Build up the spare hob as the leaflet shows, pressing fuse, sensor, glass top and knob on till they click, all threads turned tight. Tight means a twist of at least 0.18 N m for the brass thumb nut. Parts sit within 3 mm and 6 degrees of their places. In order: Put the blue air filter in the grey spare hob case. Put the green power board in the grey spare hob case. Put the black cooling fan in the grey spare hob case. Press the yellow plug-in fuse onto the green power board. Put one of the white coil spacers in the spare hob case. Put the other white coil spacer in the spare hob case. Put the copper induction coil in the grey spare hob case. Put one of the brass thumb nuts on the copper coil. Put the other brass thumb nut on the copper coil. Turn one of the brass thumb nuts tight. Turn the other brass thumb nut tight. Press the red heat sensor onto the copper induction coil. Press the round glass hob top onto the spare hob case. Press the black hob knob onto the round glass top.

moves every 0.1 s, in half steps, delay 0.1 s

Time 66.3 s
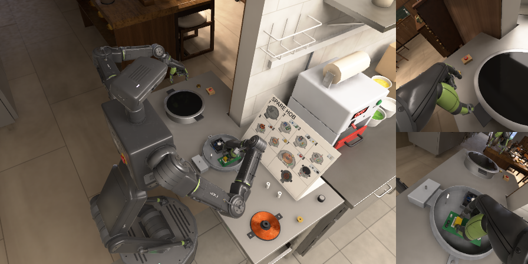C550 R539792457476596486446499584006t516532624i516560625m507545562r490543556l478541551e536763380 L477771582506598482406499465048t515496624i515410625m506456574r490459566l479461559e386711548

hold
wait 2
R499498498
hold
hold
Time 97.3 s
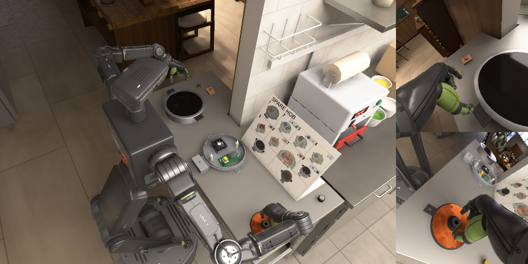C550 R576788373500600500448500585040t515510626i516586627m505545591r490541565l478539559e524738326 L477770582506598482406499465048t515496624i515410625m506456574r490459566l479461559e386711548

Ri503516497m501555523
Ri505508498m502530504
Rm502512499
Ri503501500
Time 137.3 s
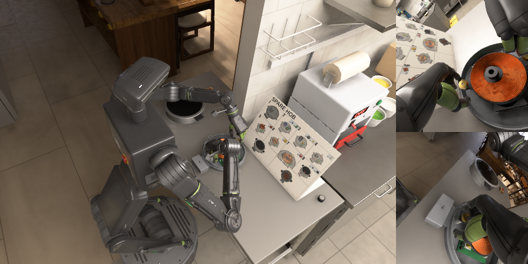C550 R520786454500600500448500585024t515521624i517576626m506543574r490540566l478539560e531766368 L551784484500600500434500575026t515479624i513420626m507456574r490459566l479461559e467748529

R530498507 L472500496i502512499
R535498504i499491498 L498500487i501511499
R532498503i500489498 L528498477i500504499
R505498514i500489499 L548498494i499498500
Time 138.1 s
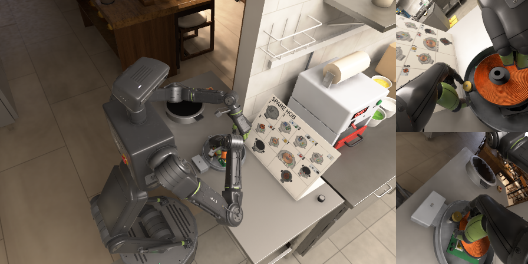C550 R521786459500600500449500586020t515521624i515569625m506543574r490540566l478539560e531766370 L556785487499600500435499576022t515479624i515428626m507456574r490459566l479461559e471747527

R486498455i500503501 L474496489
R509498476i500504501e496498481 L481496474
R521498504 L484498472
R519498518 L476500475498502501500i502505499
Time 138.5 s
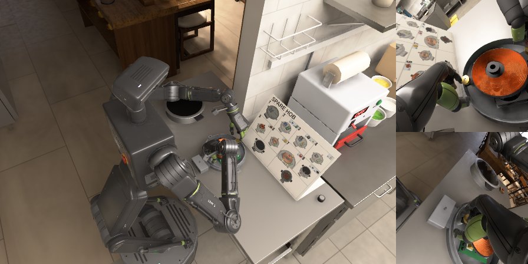C550 R519786453500600500449500586021t515521624i515572626m506543574r490540566l478539560e530766366 L553784486500600501434500575025t515479624i513422626m507456574r490459566l479461559e469748528

R518498521 L469500488i502508499
R526498518 L466500495i502510499
R533498510 L472500496i502512499
R535498504i498492499 L499500486i501511499
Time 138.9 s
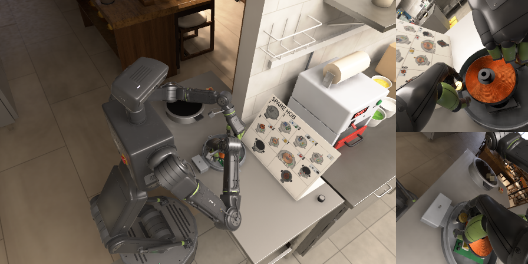C550 R522786456500600500448500586025t515521624i515579626m506543574r490540566l478539560e532766369 L547784483500600500434500576024t515479624i515425625m507456574r490459566l479461559e465750530

R531498502i499490498 L528500477i500504500
R505498514i500490498 L546498495i499498500
R481498524i500492498 L549496526i499496500
R458498511i499493499 L526498545i499496500
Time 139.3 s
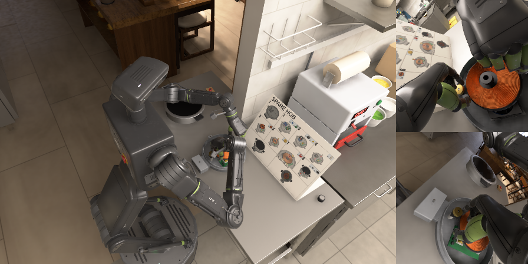C550 R525786458500600500449500586021t515521624i515571625m506543574r490540566l478539560e532766372 L554784482500600500434500576021t515479624i515430625m507456574r490459566l479461559e471748526

R444498485i500499500 L496498545
R460498463i500503501 L479498518
R486498455 L476496488e486502511
R511498474i500503501 L481496474
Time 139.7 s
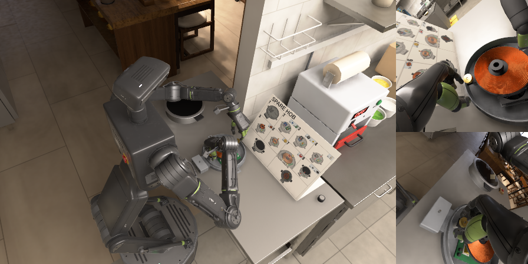C550 R517786454501600500449501586021t515521624i515570625m506543574r490540566l478539560e530766365 L554784488500600500434500576022t515479624i514427625m507456574r490459566l479461559e469747529

R521498504 L485498474i501501500
R520498520 L478500477i502505500
R518498521 L469498488i502508500
R526498518 L466500495i502510499
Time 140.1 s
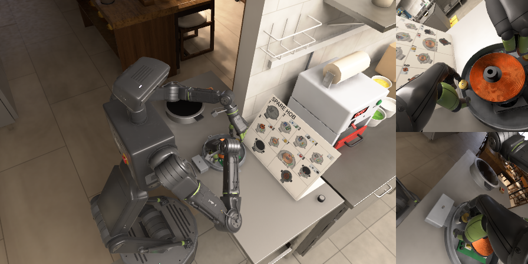C550 R520786454500600500448500585023t515521624i517575626m506543574r490540566l478539560e531766367 L551784484500600500434500575026t515479624i514420626m507456574r490459566l479461559e467748529

R533498510i498495499 L472502496i502513499
R536498505i498492499 L499500486i501512499
R532498503i499489499 L528498477i500504500
R504498512i500490499 L546496495i499498500
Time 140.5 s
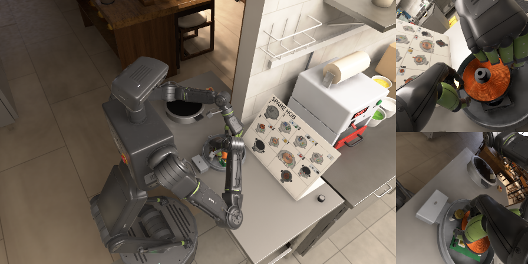C550 R526786457500600500449500586024t515521624i514576626m506543574r490540566l478539560e533764369 L548784482500600500434500576020t515479624i516433625m507456574r490459566l479461559e468749528

R481498524i500491499 L549498526i499495500
R458500511 L526498545
R444498485i500499499 L496498545
R458498461i500503500 L477498520
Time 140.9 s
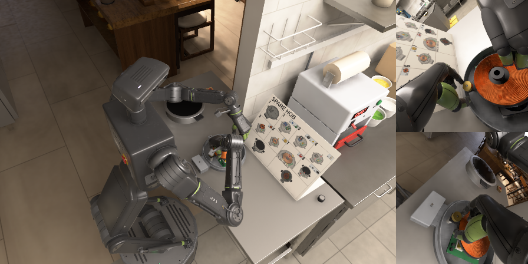C550 R521786459500600500449500586020t515521624i515569625m506543574r490540566l478539560e531766370 L556784487500600500435500576022t515479624i515428625m507456574r490459566l479461559e471747528

R486498455i500503500e489500458 L474496489
R510498477 L482496476
R521498504 L486498471
R519498518 L477500472
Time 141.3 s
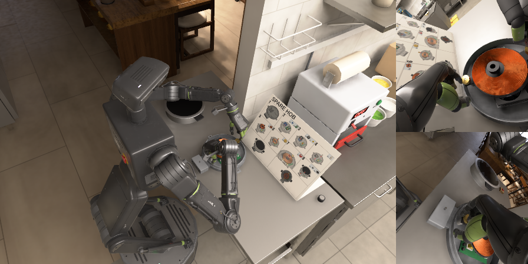C550 R519786453500600500449500586022t515521624i515572625m506543575r490540566l478539560e530766366 L553784487501600500433500575024t515479624i513423625m507456574r490459566l479461559e469748529

R518496521i499501501 L468500484i502507500
R526496518 L465500494i503510500
R533498510i498496500 L472502496i502512499
R536500505i498492499 L498502487i501511499
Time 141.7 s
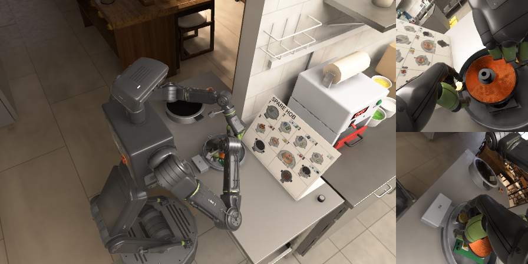C550 R522786456500600500448500586025t515521624i516580626m506543574r490540566l478539560e532765369 L547784483500600500434500575023t515479624i516425626m507456574r490459566l479461559e465750530

R532500503i499490499 L526498475i500502500
R505498514i500490499 L536496485i499497500
R482498523i499492498 L534496505i499495500
R468498517i499493498 L518498511
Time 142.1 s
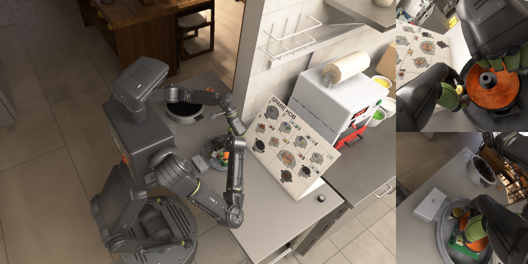C550 R525786458500600500448500586021t515521624i515571626m506543574r490540566l478539560e533765372 L552784481500600500434500576021t515479624i515430625m507456574r490459566l479461559e471748526

R464498502i499499499 L505498506
R474498495i500503501
Ri500504501
R496498498
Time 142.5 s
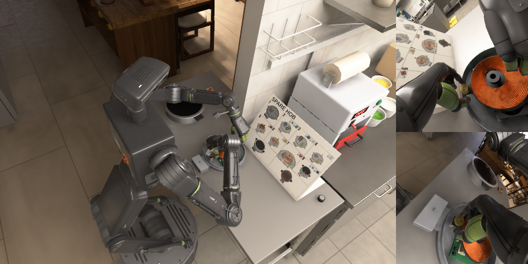C550 R520786459501600500449501586021t515521624i515570625m506543574r490540566l478539560e532766372 L554784482500600500434500576022t515479624i515427625m507456574r490459566l479461559e471748526

Ri500502500
R496500498 L500500503
R488500487 L505498514
R481498474 L512496526
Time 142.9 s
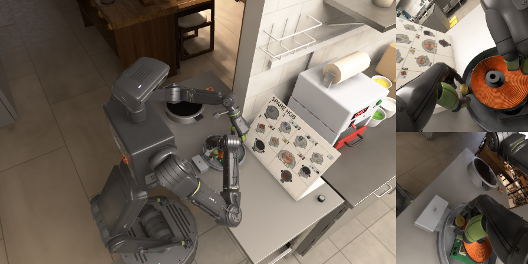C550 R520786459500600500449500586022t515521624i515572625m506543574r490540566l478539560e531767370 L555785482500600500434500576022t515479624i515427625m507456574r490459566l479461559e471748526

R488498467 L505496534
R498498467 L491498532
R509498486 L481500512
R517498510 L479498488
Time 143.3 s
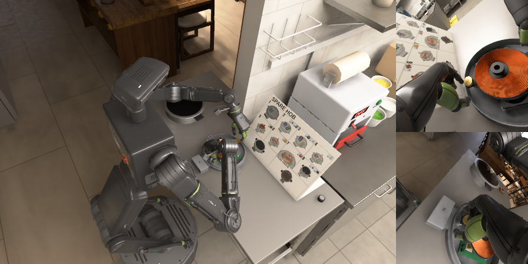C550 R518786452501600500449500586022t515521624i515572625m506543574r490540566l478539560e530766364 L555784489500600500434500575022t515479624i515427625m507456574r490459566l479461559e470747528

R518498521 L483498478e494500505
R521496522 L482498473
R526498515i498499500 L477500480i502506500
R529498506i498494500 L472500489i502509500
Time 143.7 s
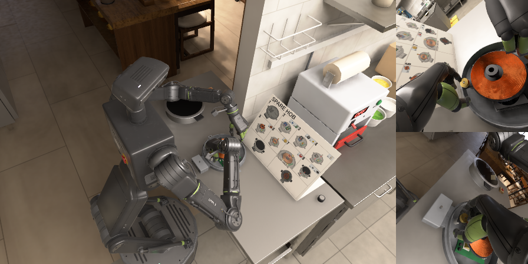C550 R521786456500600500448500586025t515521624i516578626m506543574r490540566l478539560e532765368 L552784485500600500434500575026t515479624i513420625m507456574r490459566l479461559e468748529

R530498500i499491499 L467500492i502512500
R527498502i500489499 L468500491i502514499
R502498516i501490499 L494498485i502513498
R480498527i500489499 L524498479i502510498
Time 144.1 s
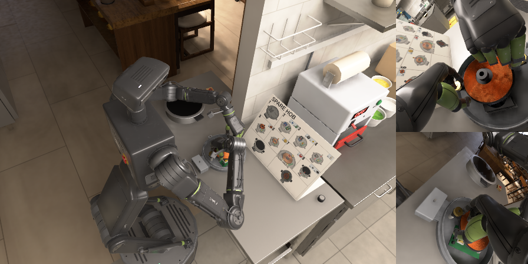C550 R526786457500600500448500586024t515521624i515576626m506543574r490540566l478539560e533764370 L547784482500600500434500575021t515479624i515429625m507456574r490459566l479461559e466749530

R460498510 L550498500i499498500
R447500479i500500499e479516486 L552500526i499495501
R463500460i500504500 L525496544i499495501
R488498457 L494496542
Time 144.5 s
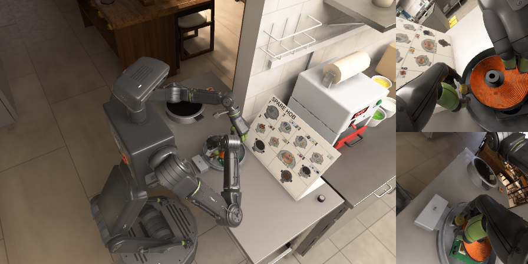C550 R518786457500600500449500586020t515521624i515569625m506543574r490540566l478539560e530767368 L556785484500600500435500576021t515479624i515430625m507456574r490459566l479461559e472747527

R509498478i500503501 L480496520
R518498507 L478498491
R520498520 L482500479
R520498520 L482500473
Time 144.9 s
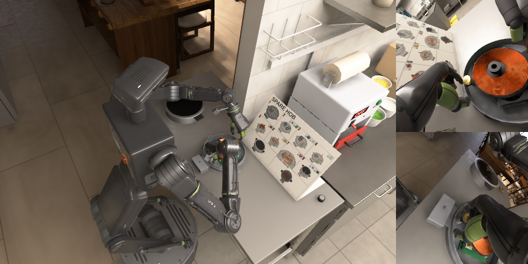C550 R519786454500600500448500586022t515521624i517573626m506543575r490540566l478539560e531766367 L554784488501600500434500575023t515479624i514425626m507456574r490459566l479461559e469747529

R525498514 L476500478
R528498504i498494499 L469500486i502509499
R531498502i499491499 L466500491i502511499
R527498502i500489499 L468500491i502513499
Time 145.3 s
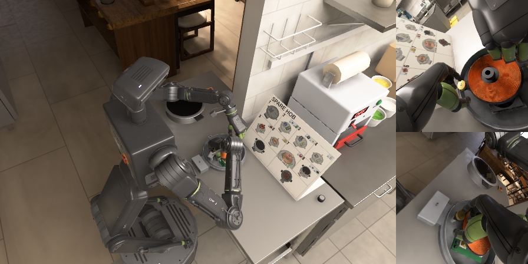C550 R525786456500600500449500586025t515521624i514579626m506543575r490540566l478539560e533765369 L550784483501600500434500575026t515479624i514420626m507456574r490459566l479461559e466749530

R502498516i501489499 L494500485i502512498
R480498527i500489498 L526498481i501505499
R460500510i500492498 L549498499i499498500
R446500481i500500499 L552498526i499495501
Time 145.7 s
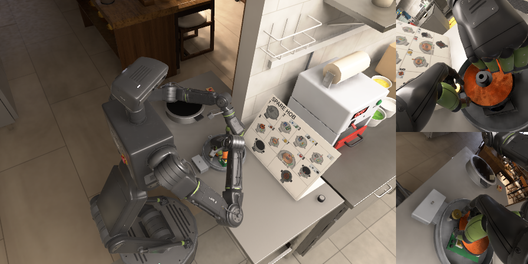C550 R524786460500600500449500586020t515521624i515568624m506543574r490540566l478539560e532766372 L551784481500600500434500576020t515479624i516433624m507456574r490459566l479461559e470748527

R462498459i500504501 L525498544i499496501
R489496456i500504501 L494496542
R509498478 L479498518
R518498507 L478498491
